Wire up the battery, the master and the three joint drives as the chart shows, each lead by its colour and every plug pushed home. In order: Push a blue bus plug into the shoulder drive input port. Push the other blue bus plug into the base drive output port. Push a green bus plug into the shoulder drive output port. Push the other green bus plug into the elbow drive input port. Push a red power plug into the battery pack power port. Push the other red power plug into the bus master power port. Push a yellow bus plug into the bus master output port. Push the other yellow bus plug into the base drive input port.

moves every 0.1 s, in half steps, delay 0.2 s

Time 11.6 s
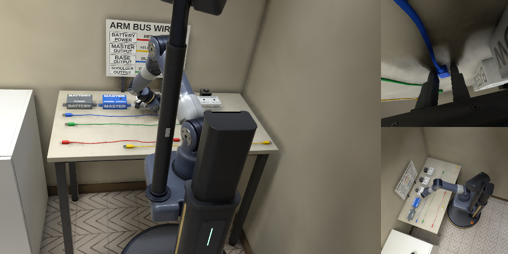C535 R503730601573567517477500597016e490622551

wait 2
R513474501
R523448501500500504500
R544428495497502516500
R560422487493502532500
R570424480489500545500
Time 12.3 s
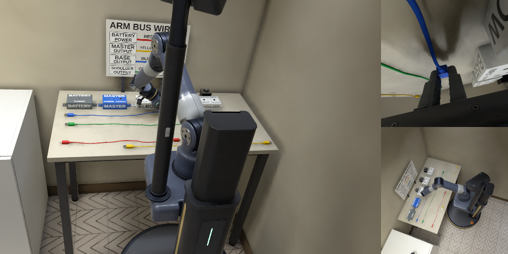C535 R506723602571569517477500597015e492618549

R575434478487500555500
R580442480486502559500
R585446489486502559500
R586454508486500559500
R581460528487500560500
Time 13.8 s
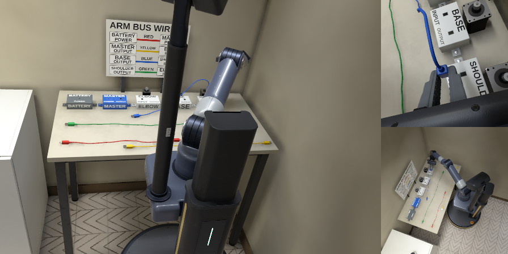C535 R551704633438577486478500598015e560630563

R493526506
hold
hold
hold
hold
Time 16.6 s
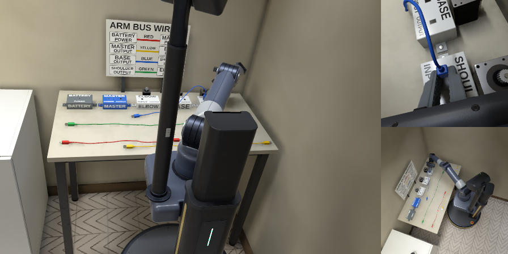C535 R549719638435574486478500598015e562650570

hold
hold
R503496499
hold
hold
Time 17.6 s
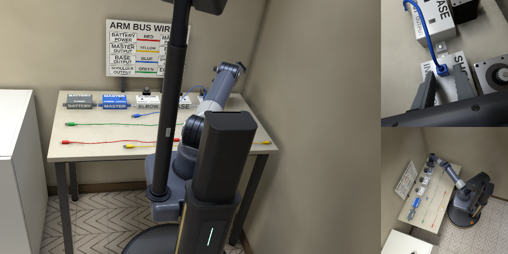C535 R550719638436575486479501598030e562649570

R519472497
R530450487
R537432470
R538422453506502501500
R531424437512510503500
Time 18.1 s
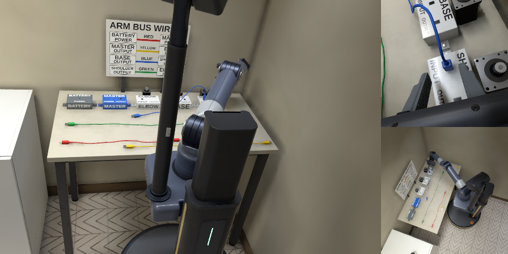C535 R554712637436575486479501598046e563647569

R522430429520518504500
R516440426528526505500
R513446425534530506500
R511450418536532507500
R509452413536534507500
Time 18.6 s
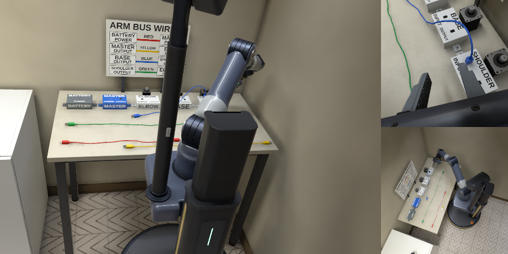C535 R562693620433573510495482598046e566615550

R507458412536534507500
R505462417533528505500
R502474435518516503500
R500484459507508503500
R500492480
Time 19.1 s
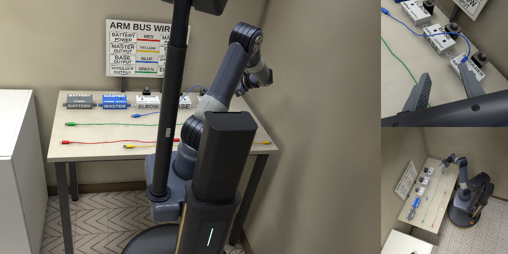C535 R564681598438559551524452584046e560592520

R498498495500500500500
hold
hold
hold
hold
B505500501
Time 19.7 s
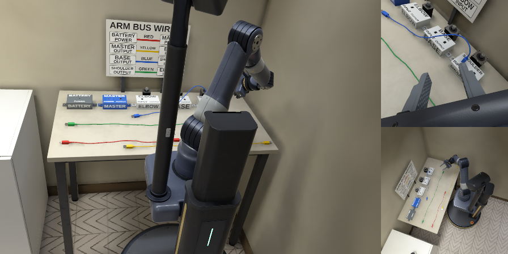C535 R564680594439558554526451583046e558589515

B514499502
B518498503
B512499502
hold
hold
R502498496
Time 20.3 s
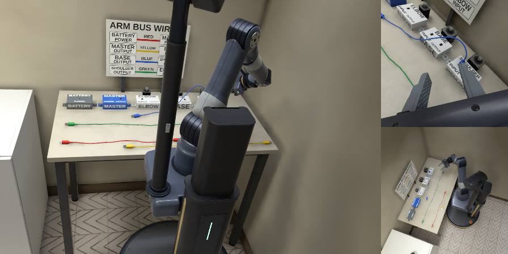C535 R563680601438558553526451583046e557590521

hold
hold
R477506497497502503500
R451512497489504506500
R426518495471512518500
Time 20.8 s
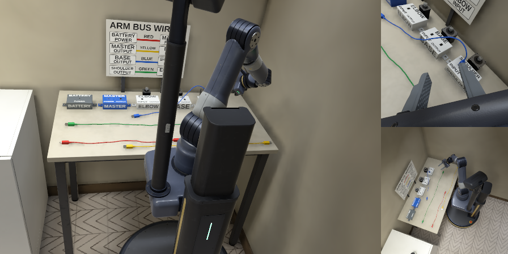C535 R563680600438558553526451583046e557590521

R414524494451522527500
R414526494438530532500
R418524493429534533500
R420524494426536531500
R420524494427536528500
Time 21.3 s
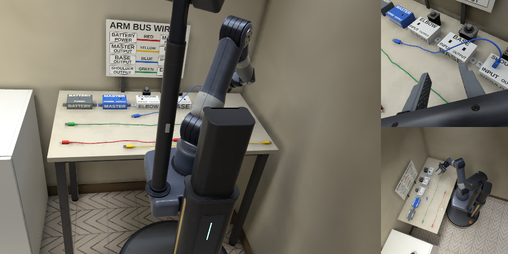C535 R542686599434563541549494587046e551588523

R419524496425538522500
R419524496424538520500
R420526494425538518500
R420526494423540513500
R424526496423540506500
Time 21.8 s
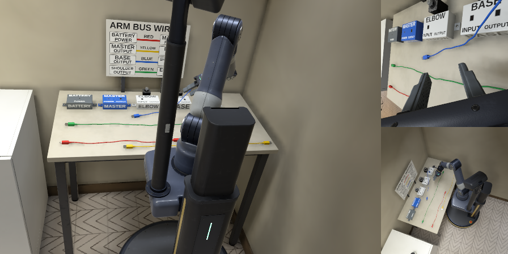C535 R519693597430569518568557546046e544590530

R422528495424542505500
R422530495424542500500
R422530495423542497500
R424530494424542494500
R426534495424542489500
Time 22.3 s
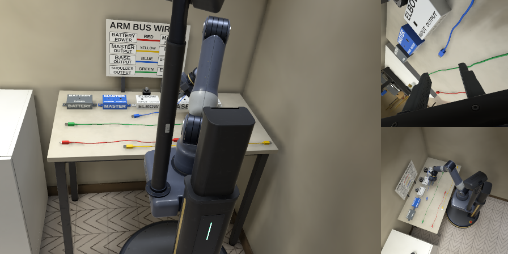C535 R498701596429571494569567471046e536596542

R426536495426540486500
R424540494429538483500
R421548492438534482500
R421556490452526484500
R439552489473514491500
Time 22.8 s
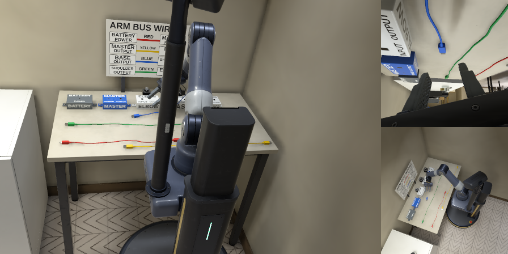C535 R477712594432568471553517417046e525606555

R463544491493506497500
R485522494
R497506497
hold
hold
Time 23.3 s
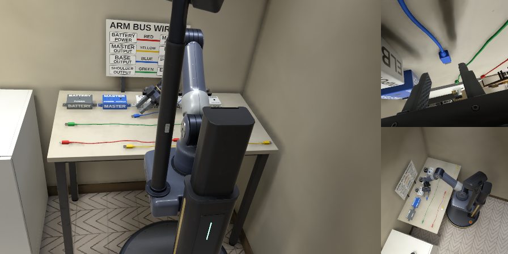C535 R465723593434567466545500411046e516616562

hold
hold
hold
R503498499
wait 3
R495514491500498500492
R488530482497498501483
R487532484497498501500
R491524490
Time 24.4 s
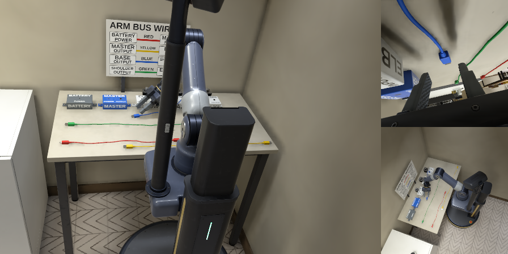C535 R465724592434567466545500411042e516616563

R495514496
hold
hold
R503498499502500501471
hold
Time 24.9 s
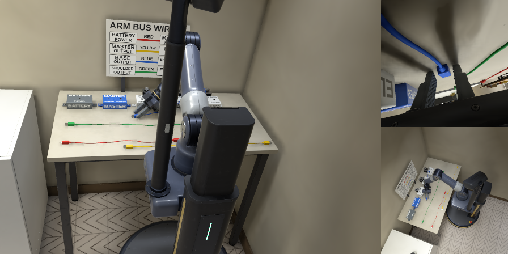C535 R462730590434566465546499411029e513620565

hold
R501498498
hold
hold
R517480507
R534458517501500498500
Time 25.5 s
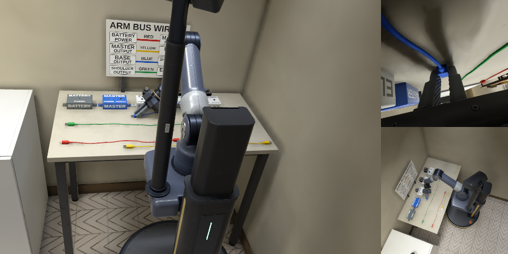C535 R462730590434566465546500411015e514620565

R552434526503502493500
R560420532507502483500
R565410536515504470500
R565408541521508455500
R566408544523510447500
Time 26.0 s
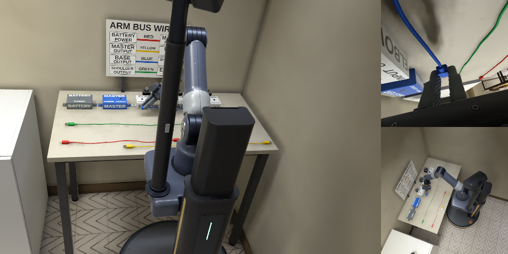C535 R472717595437571468545500411015e520611559

R566410548524510445500
R569416553524510443500
R571422557523510442500
R574432562521510440500
R576446565521510441500
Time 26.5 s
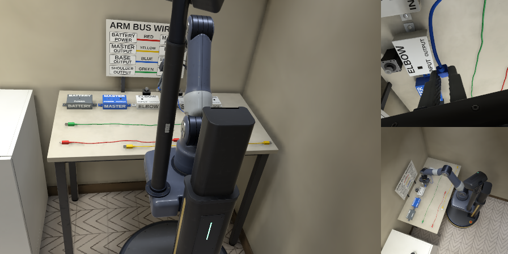C535 R490693608475596490537500407015e521596541

R578464568519510441500
R579484571517508440500
R573516568518508438500
R564546560516510442500
R544578539514508447500
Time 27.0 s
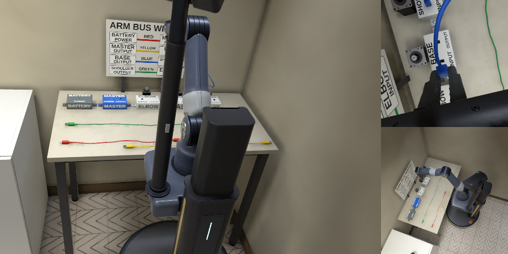C535 R510681626528596507528499404015e517598544

R526600515511504459500
R513602495507502475500
R508590482
R505568478
R503546482
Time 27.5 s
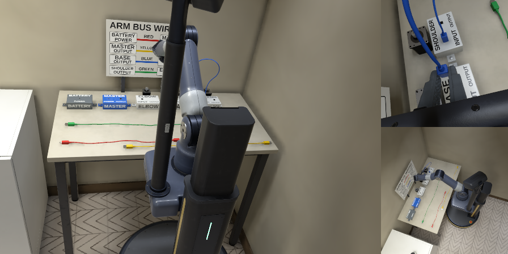C535 R521701635564575514521500402015e508613558

R502522490
hold
hold
hold
hold
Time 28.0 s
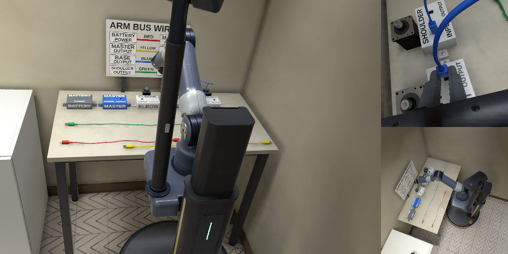C535 R522712631565575514521500402015e507616560

hold
hold
hold
hold
hold
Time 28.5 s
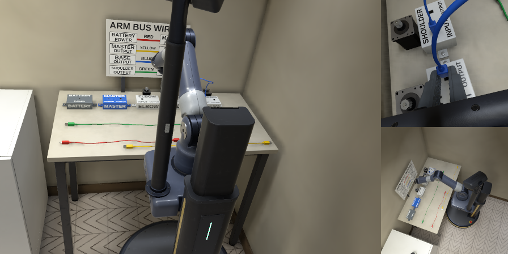C535 R522712631565575514521500402015e507616560

hold
R500506500
R497516501
R497520501
R500520500
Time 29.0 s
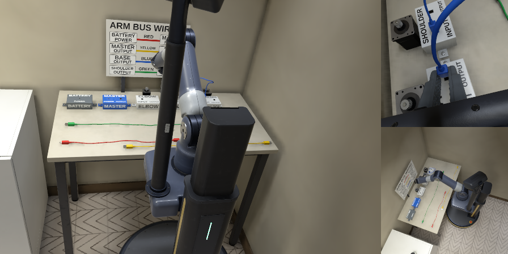C535 R522712631565575514521500402015e507616560

R501520498
R501520498
R501518498
R501516498
R501516498
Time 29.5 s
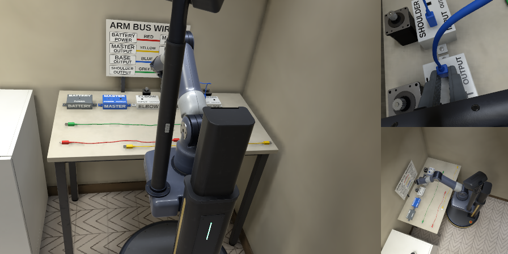C535 R521718632565575514521499402015e506619563

R501514498
R501512498
R501514498
hold
hold
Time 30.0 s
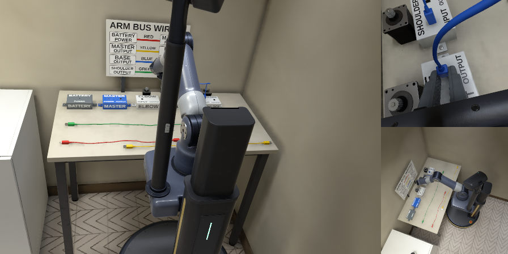C535 R521719632566574514521500402015e506620563

R500498500499500502500
R501498498
hold
hold
R501496498
hold
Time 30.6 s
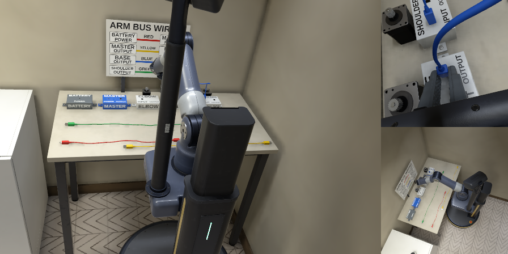C535 R521719632565574514521500402015e506620563

hold
R501494498500500500514
hold
R501496498
hold
R493490495500500500517
R481468490
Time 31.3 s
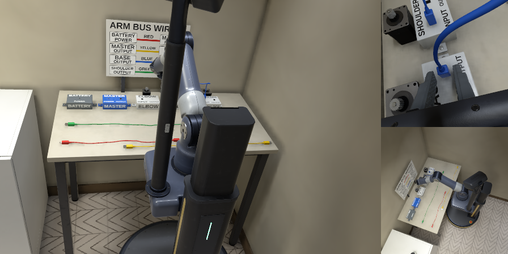C535 R521719632565575514521500402029e506620563

R472442475498498499500
R471420457496494500500
R482414436483478495500
R499418421462456488500
R515434415444442483500
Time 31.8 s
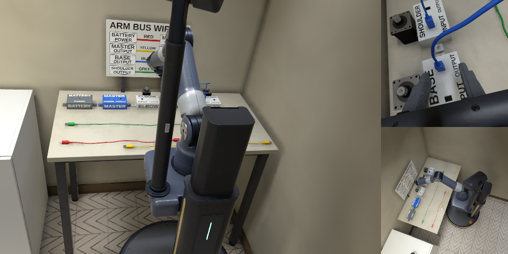C535 R516708627565575514523498403046e505612556

R526446413437434480500
R534460415435432479500
R541468413431432479500
R552476418431434479500
R566482428431434477500
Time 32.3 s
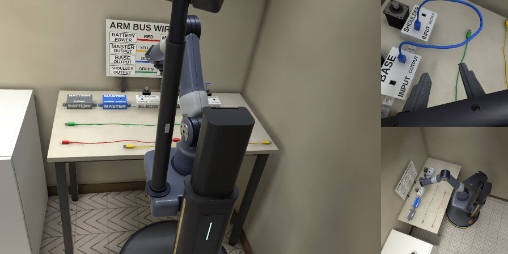C535 R519691605569571515563452439046e509596537

R579490442430434476500
R588500462429436478500
R592512483429438478500
R591526500427438477500
R588540514427438477500
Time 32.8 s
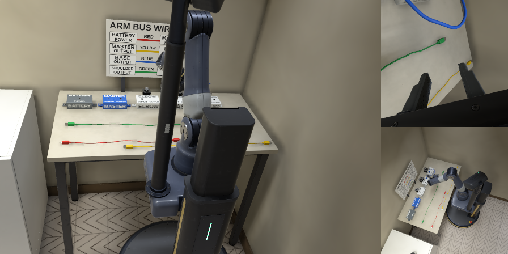C535 R538687588573566516562425524046e518588524

R582550522427438477500
R576558526428440476500
R567564526428442476500
R564576528433446478500
R563588527444458483500
